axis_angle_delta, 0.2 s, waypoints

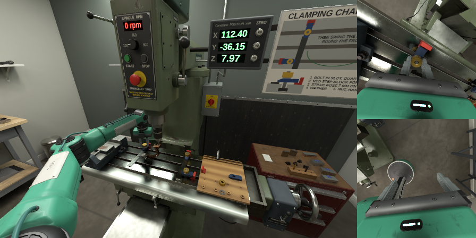R 392 -423 381, 0 0 -100, 0 -100 0, 110. L 627 626 40, 0 0 -100, 56 -83 0, 28. Base. Head 32 24. Camera 132 49 551, 77 48 -41, 53 -85 0

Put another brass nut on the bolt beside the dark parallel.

right position: 0.1 0.0 0.0
left position: 0.1 0.0 0.0; rotation: 0.00 0.00 -1.00 10.3; gripper: 4.3
base: 0.0 0.0 0.0
